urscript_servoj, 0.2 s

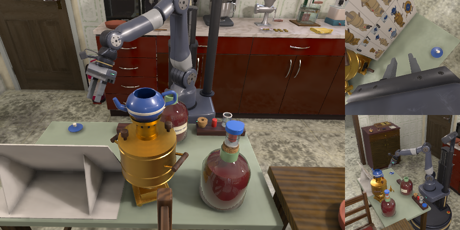R joints 48 15 88 9 45 -17, 418 -358 229, 44 -31 -84, -58 -81 0, 34. Torso joints 309. Base. Camera 1191 -65 672, -83 1 -56, 0 100 1
servoj([0.8362, 0.2692, 1.5307, 0.1592, 0.7906, -0.2955])
rq_move(177)
set_torso([0.309])
set_base([0.000, 0.000, 0.0000])

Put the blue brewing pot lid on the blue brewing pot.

servoj([0.9238, 0.3221, 1.5784, 0.2292, 0.6911, -0.4134])
set_base([0.000, 0.000, 0.0004])
